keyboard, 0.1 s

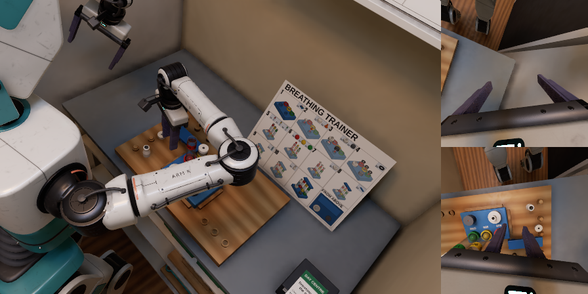R -38 858 680, 0 100 -1, -48 1 88, 44. L -301 721 894, -43 89 15, -86 -45 22, 128. Base. Camera 993, 11 78 61, 99 -14 0

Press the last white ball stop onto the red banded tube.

R> a8 f12 w19 q4
